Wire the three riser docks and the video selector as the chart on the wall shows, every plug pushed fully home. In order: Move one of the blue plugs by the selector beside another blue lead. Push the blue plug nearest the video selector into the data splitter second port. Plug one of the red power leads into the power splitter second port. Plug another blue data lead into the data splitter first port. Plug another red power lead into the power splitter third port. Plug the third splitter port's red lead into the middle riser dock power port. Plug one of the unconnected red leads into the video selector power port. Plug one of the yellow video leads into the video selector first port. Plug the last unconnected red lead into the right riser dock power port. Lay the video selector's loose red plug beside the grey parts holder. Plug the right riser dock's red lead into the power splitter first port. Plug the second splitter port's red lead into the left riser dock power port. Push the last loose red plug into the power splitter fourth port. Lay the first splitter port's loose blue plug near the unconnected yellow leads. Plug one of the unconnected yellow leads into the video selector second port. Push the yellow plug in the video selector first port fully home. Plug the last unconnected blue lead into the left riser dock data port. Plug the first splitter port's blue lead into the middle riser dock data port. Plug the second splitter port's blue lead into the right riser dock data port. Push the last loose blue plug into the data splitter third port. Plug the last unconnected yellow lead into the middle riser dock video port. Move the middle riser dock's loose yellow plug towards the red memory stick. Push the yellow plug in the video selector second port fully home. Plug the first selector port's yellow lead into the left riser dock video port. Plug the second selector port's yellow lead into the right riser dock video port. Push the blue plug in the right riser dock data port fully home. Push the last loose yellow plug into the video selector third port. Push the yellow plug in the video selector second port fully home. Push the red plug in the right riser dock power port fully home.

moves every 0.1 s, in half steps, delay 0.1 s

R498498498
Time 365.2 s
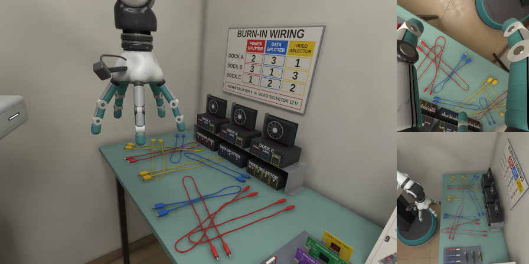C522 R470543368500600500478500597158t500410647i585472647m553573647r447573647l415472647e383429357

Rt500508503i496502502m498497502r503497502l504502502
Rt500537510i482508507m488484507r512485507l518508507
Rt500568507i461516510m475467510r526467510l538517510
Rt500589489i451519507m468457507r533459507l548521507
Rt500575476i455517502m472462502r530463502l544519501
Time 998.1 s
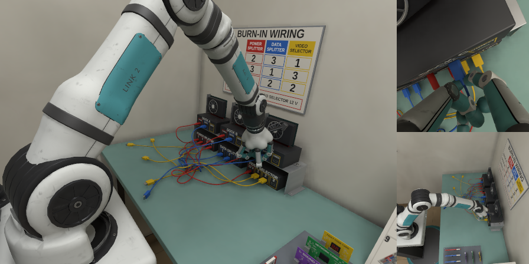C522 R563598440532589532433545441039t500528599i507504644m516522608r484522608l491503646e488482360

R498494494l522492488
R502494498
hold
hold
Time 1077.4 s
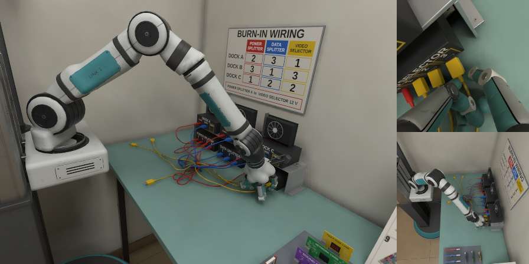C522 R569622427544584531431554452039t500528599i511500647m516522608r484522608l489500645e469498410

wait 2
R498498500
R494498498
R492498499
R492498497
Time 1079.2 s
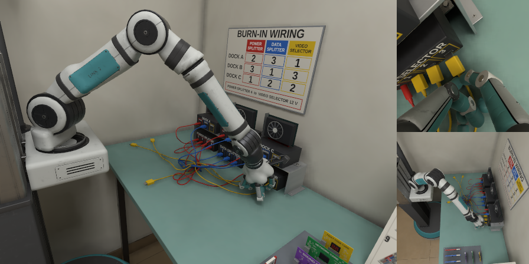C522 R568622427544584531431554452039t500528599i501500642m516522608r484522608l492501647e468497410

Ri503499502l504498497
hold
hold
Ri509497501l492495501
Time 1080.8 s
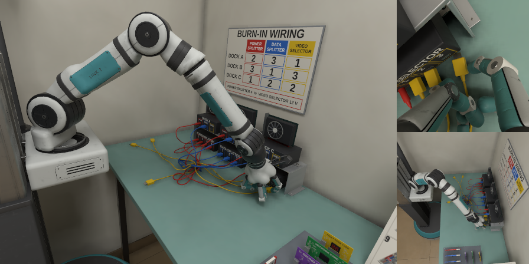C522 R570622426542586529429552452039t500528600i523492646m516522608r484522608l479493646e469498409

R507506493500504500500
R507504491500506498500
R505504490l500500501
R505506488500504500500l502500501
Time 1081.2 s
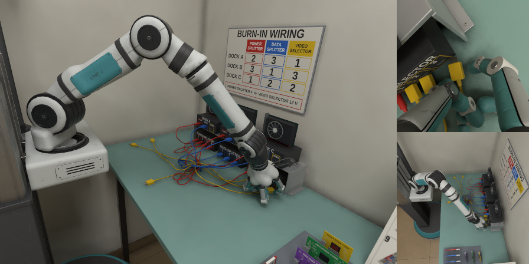C522 R572623424544585528428552454039t500528599i523492646m516522608r484522608l477493647e471500409

R507506487l503500501
R509506487498502500500l506501500
R506508494l511502498
R502508498l512502497
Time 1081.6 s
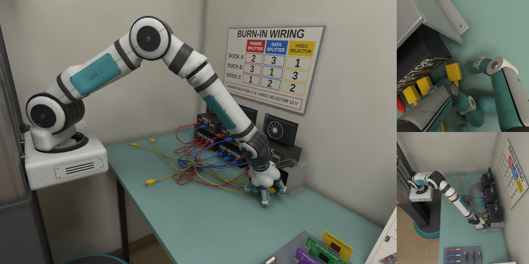C522 R572623423543585528427552455039t500528600i523492646m516522608r484522608l473492649e471500408

hold
hold
R500502500498498500500
R496496504498494498500
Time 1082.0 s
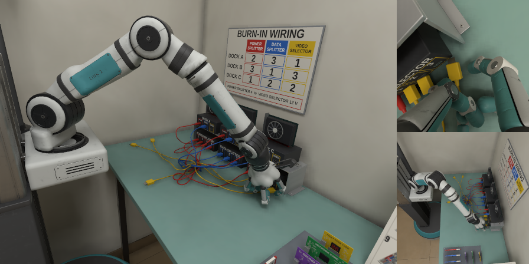C522 R572623423543586529428552454039t500528599i523492646m516522608r484522608l477492648e471500408

R488496503498492498500l509502497
R480496500498492500500l505502498
R482502497500492500500
R490508499500492500500
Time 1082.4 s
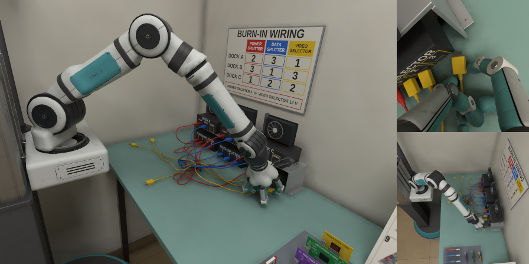C522 R569623423542586531431552450039t500528600i523492646m516522608r484522608l486494646e470499408

R498508500500492500500
R504504498500494500500
R506500494500496500500
R507498489500496500500
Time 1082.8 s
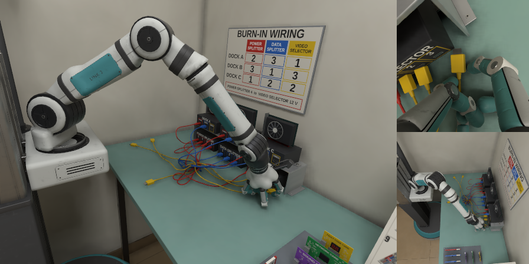C522 R570625423540586532433551446039t500528599i523492646m516522608r484522608l486495645e471501407

R509498487
R509500485
R507498487
R505498490
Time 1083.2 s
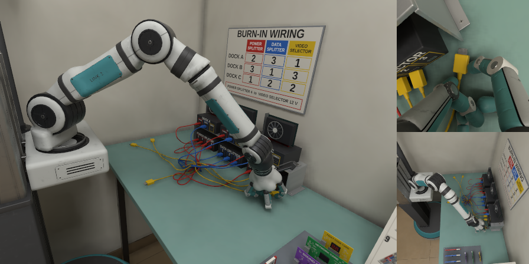C522 R572625420539586533434551446039t500528600i523492646m516522608r484522608l486494645e472502406

R500498498
R494496506
R491494511
R491496513
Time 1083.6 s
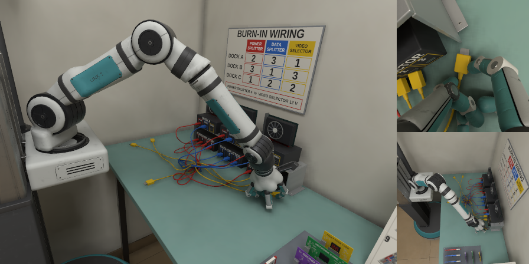C522 R572624421539586533434551446039t500528599i524492646m516522608r484522608l486495645e472502406

hold
R498496502
hold
hold
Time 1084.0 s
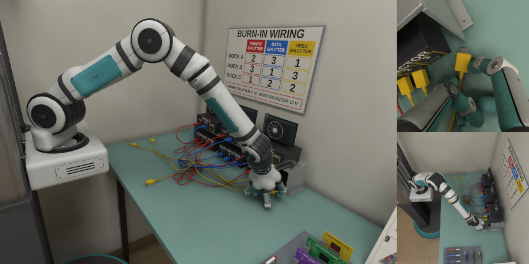C522 R571624422539586533434551445039t500528600i524492646m516522608r484522608l486495645e472501407

Ri502500500l493498501
Rl490498501
Rl490498501
hold
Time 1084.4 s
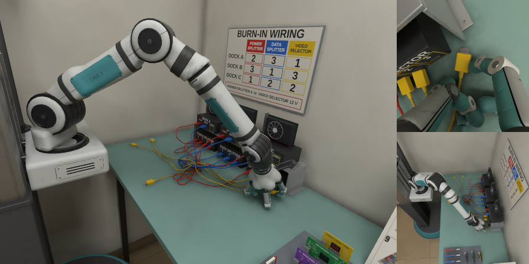C522 R571624422539586533434551445039t500528600i525492646m516522608r484522608l478493646e472501407

hold
hold
hold
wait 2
R504494500502506498500
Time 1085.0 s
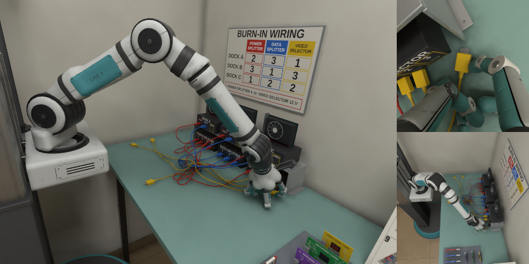C522 R571624422539586533434551445039t500528600i525492646m516522608r484522608l475492647e472501407

R510492499502512496500
R510494503502522496500
R507498507504532496500
R507500507502532496500
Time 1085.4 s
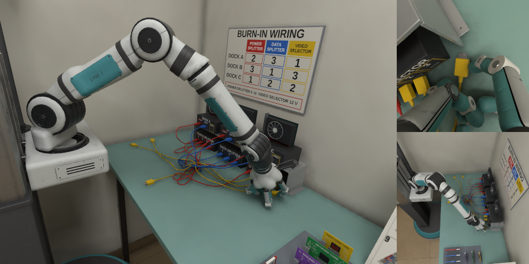C522 R574623422545584529429554455039t500528599i525492646m516522608r484522608l475492647e471500408

R508500503502528496500
R506500502502520498500
R504500502500512498500
hold
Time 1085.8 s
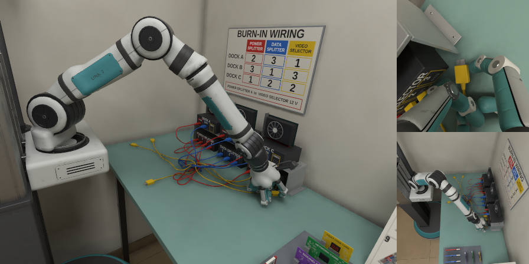C522 R576624423552583521423556470039t500528599i525492646m516522608r484522608l475492647e471500411

R498500500500502500500
hold
hold
R496498498
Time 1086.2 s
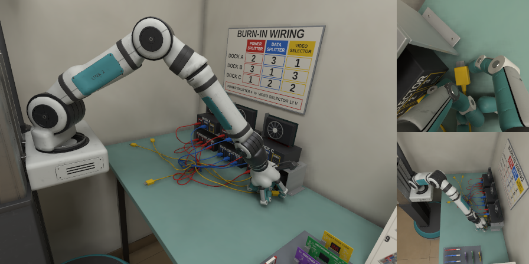C522 R576624423552583520422556471039t500528600i525492646m516522608r484522608l475492647e471500411

R494500496
hold
hold
hold
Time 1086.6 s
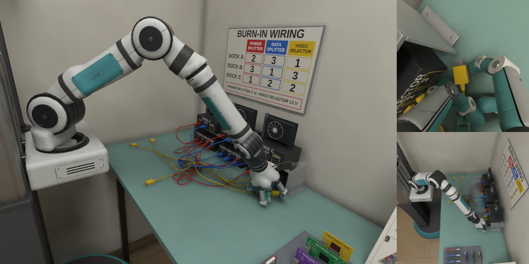C522 R575624422552583520422556471039t500528599i525492646m516522608r484522608l475492647e471500411

Ri494502500l506502500
hold
hold
hold
Ri499500500l501500500
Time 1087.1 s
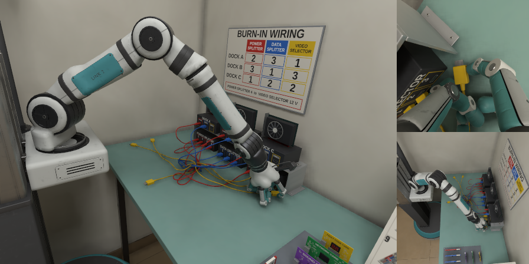C522 R575624422552583520422556471039t500528600i520494646m516522608r484522608l480494647e471500411

hold
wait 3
Ri489503498l512504497
Ri483505492l517506491
Ri481506489l519506489
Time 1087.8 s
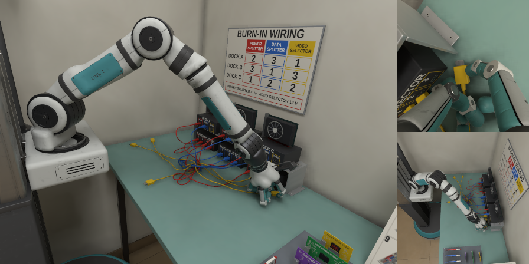C522 R576624422552583520422556471039t500528600i517495647m516522608r484522608l483496647e471500411

Ri482504489l518504489
Rl517500491
Rl517499491
hold
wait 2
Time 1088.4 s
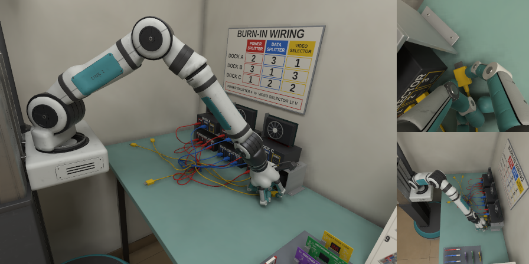C522 R575624422552583520422556471039t500528599i517496646m516522608r484522608l484498645e471500411

R495492492500494500500
R491486487500488500500
R488486481500482498500
R484492481500476500500
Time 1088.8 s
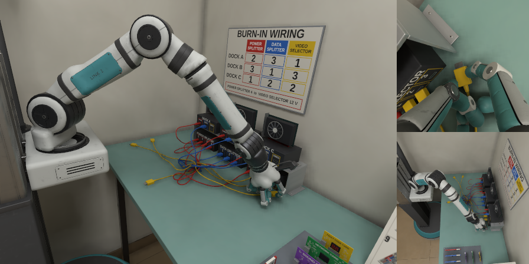C522 R574623420551583524425556465039t500528600i517496646m516522608r484522608l484498645e470499408

R482496479500474500500
R484496479500472500500
R482498479500472500500
R482500481500474500500
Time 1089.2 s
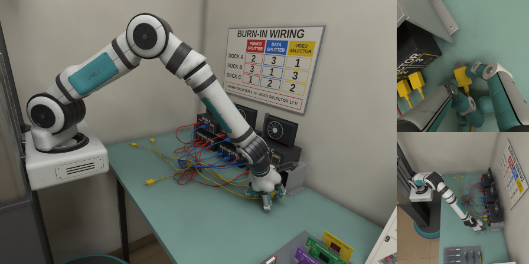C522 R570622416545583534434556450039t500528599i517496646m516522608r484522608l484498645e470499403

R485502485500476500500
R485504487500478500500
R487506489500484500500
R489506493502490500500
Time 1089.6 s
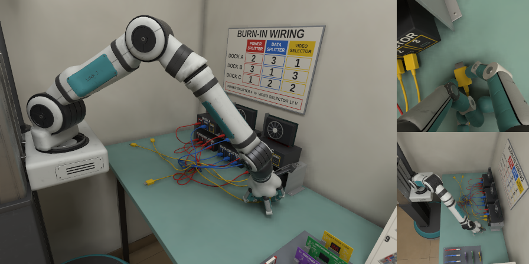C522 R567624413539583540443556440039t500528600i517496646m516522608r484522608l484498645e470501400

hold
R498498498500498500500
hold
R498498500
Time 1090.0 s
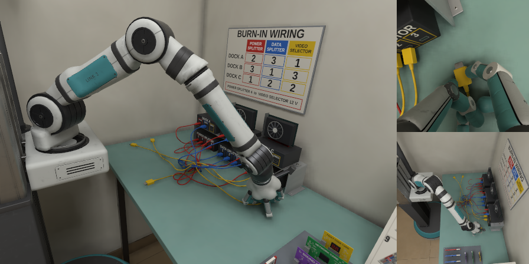C522 R567624413538583542444556439039t500528599i517496646m516522608r484522608l484498645e471502399

hold
hold
hold
Ri502499499l498498499
Ri509497499l491497500
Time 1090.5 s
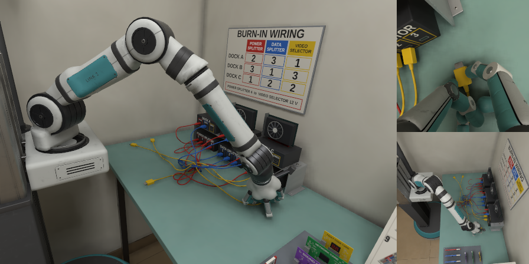C522 R567624413538583542444556439039t500528600i517496646m516522608r484522608l484498645e471502399

Ri509497499l491497499
Ri509497499l491498499
Ri504498501l494497501
Ri500499502l498497502
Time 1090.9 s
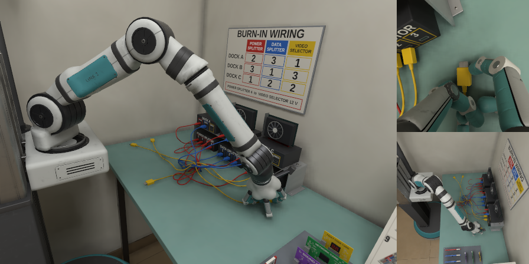C522 R567624413538583542444556439039t500528599i526493645m516522608r484522608l474495644e471502399

Rl501498502
Rl502499501
hold
hold
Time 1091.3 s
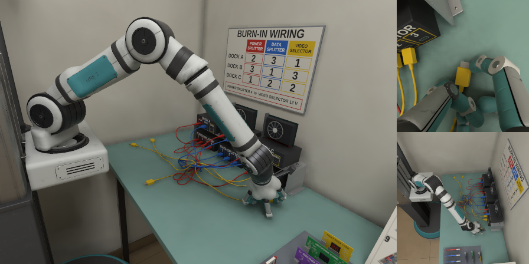C522 R567624413538583542444556439039t500528600i526493647m516522608r484522608l474492646e471502399

R498498500498508500500
R496498500498514502500
R496496500498522502500i499499500
R496496498498528502500
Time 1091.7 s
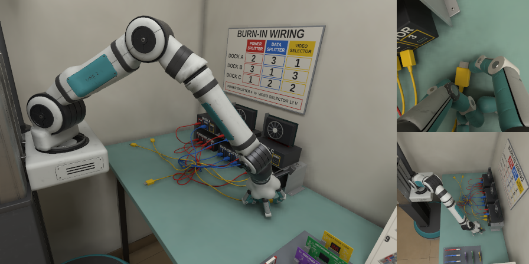C522 R567624413540584538439555443039t500528599i526493647m516522608r484522608l475492646e470500401

R496496500498530502500
R494496502496528502500
R494496502496528502500
R494498502498530502500
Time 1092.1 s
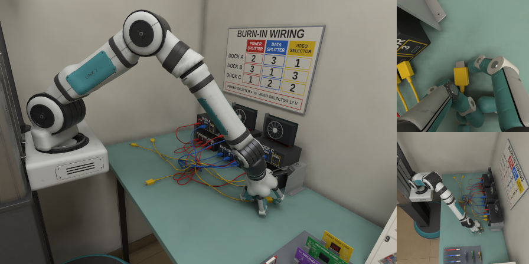C522 R566624412545585527427553456039t500528599i525492647m516522608r484522608l475492646e468497404

R494498504500530502500
R494498504500530502500
R494498502498528502500
R494498502498524502500
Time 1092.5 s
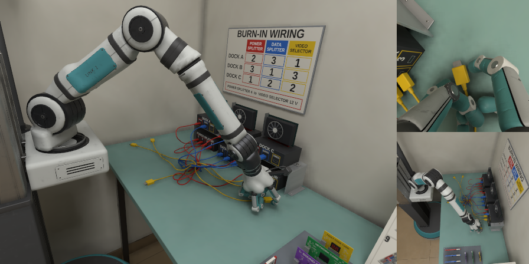C522 R566624413549586516418551474039t500528600i525492647m516522608r484522608l475492646e466495408

R496496502498518502500
R496498502500512500500
R496500500500506500500
hold
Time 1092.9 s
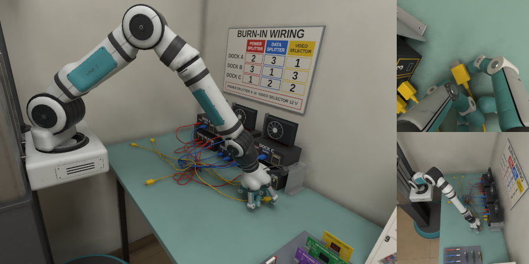C522 R565624413550586510415550484039t500528599i525492647m516522608r484522608l475492646e466494409

hold
hold
hold
hold
R496498498
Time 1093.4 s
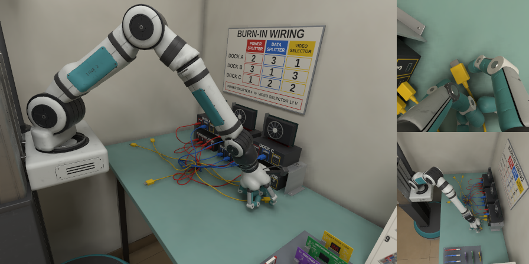C522 R565624413549587509415550484039t500528600i525492647m516522608r484522608l475492646e466494410

R496500498
hold
hold
hold
R494498498
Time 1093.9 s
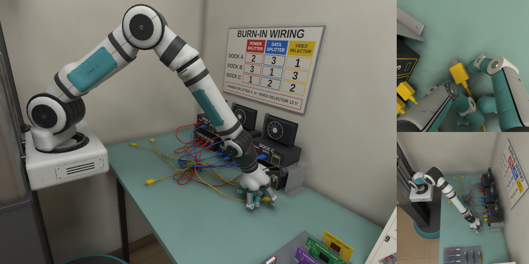C522 R565624413549587509415550484039t500528600i525492647m516522608r484522608l475492646e466494409

R492498499
hold
hold
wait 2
Ri492503500l508502500
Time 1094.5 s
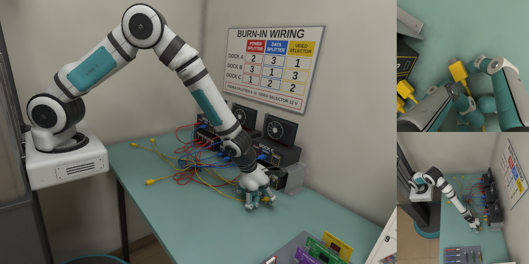C522 R564624413549587509415550484039t500528599i525492647m516522608r484522608l475492646e466494409

hold
hold
hold
hold
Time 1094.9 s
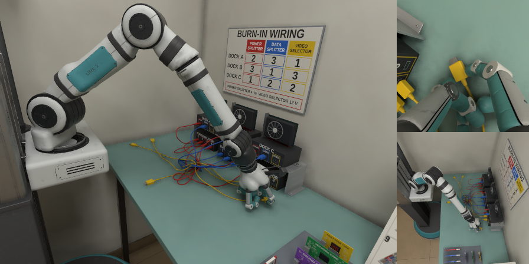C522 R564624413549587509415550484039t500528600i518494647m516522608r484522608l482494647e466494409

Rl502500500
Ri500500499
Ri499500499l503500499
Ri499500498l504501499
hold
Ri498500499l503501498
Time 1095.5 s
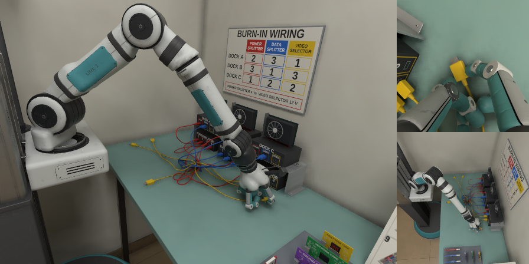C522 R564624413549587509415550484039t500528599i518494646m516522608r484522608l483494647e466494409

Ri497500499l502501498
Ri491502500l510504498
Ri483505490l518506488
Ri482505488l518505488
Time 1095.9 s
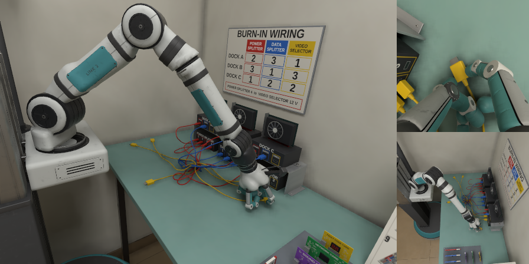C522 R564624413549587509415550484039t500528600i517495648m516522608r484522608l485496647e465494409

Rl517503488
Ri483501490l516499491
hold
hold
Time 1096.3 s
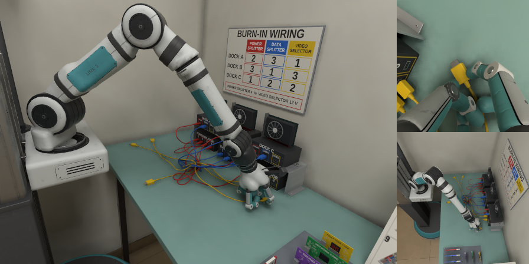C522 R564624413549587509415550484039t500528599i517497645m516522608r484522608l486499645e466494409

hold
hold
hold
R498488500
R498476498
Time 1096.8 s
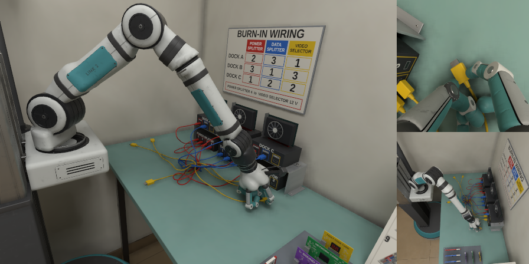C522 R564624413549587509415550484039t500528600i517497645m516522608r484522608l486499645e465493409

R498462498
R498454498
R496468500
hold
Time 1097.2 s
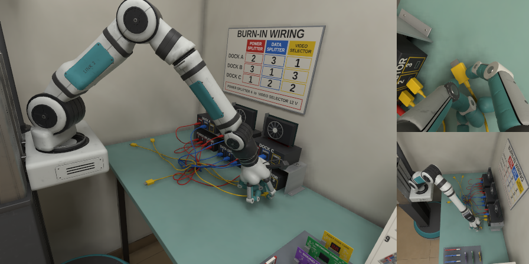C522 R564616413550586509415550484039t500528599i517497645m516522608r484522608l486499645e461489409

hold
hold
hold
hold
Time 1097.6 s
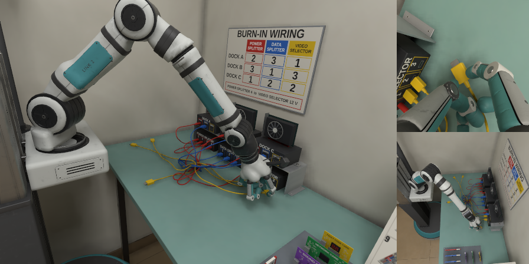C522 R564616413549587509415550484039t500528600i517497645m516522608r484522608l486499645e461489409

R500496500
hold
hold
hold
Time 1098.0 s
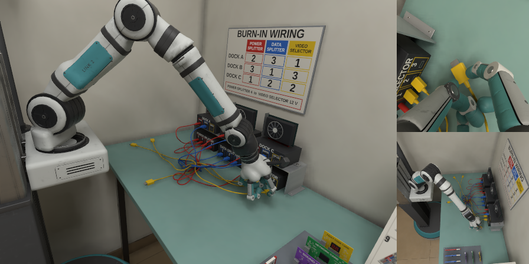C522 R564616413549587509415550484039t500528599i517497645m516522608r484522608l486499645e461489410

R500500504500494500500
R503502510500484500500
R505506516502476498500
R508508521504472498500
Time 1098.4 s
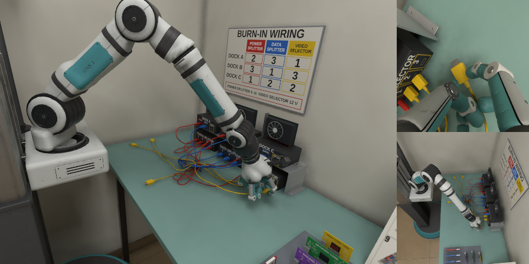C522 R565617415548586515417550475039t500528600i517497645m516522608r484522608l486499645e463491409

R508508527504470498500
R511508531502470498500
R509512533502472498500
R507510534504476498500
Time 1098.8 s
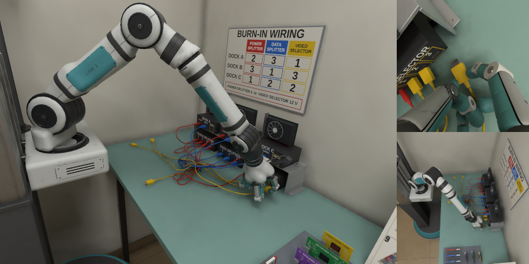C522 R567619422545585526425552458039t500528600i517497645m516522608r484522608l486499645e466495409

R504508528504484498500
R504504520502490498500
hold
R498498502500498500500
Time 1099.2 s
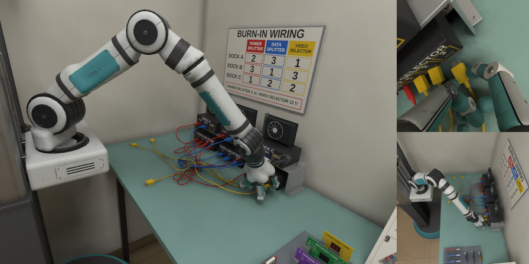C522 R568621427543585532430553453039t500528599i517497645m516522608r484522608l486499645e468497409

hold
hold
R504498504502496506500
R508500505503494510500
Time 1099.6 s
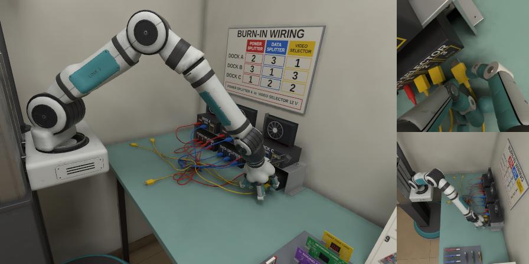C522 R569621427541585533429552452039t500528600i517497645m516522608r484522608l486499645e469498409

R508500503501496508500
R506500506
R506498506
R506498506
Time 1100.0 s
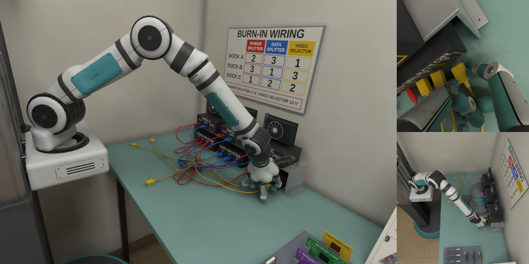C522 R571621429537587534428550451039t500528599i517497645m516522608r484522608l486498645e471500410

R504496506
R504498506
hold
hold
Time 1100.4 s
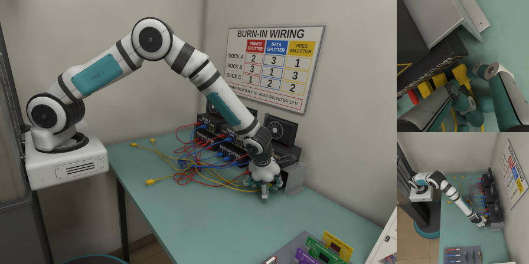C522 R572621429537587534428550451039t500528600i517499645m516522608r484522608l486500645e471501410

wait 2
R498498500
R494498498
hold
R496498500
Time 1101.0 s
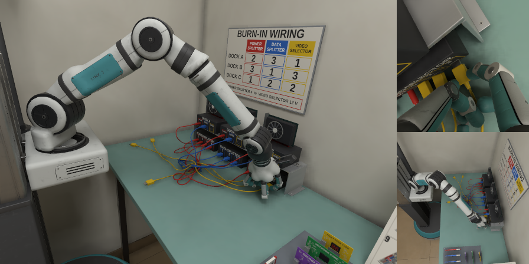C522 R571621429537586534428550451039t500528599i517498645m516522608r484522608l486499645e471500410

R498496502
R500496502
R502496504
R504498504
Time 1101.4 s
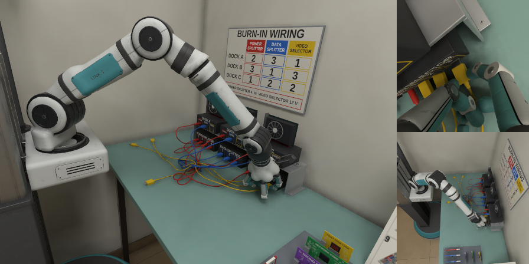C522 R571621429537586534428550451039t500528600i517498645m516522608r484522608l486499645e471500410

hold
R502500504
hold
hold
